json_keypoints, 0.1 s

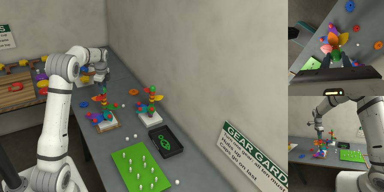R 465 407 266, 0 0 -100, 76 65 0, 35. Base. Camera 65 -543 1037, 46 63 -62, 83 -56 4
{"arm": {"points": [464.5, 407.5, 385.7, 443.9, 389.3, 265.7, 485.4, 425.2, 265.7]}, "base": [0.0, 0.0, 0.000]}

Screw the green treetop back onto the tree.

{"arm": {"points": [463.0, 405.7, 383.6, 454.1, 404.5, 263.5, 473.6, 408.8, 263.7]}, "base": [0.2, 0.0, 0.000]}
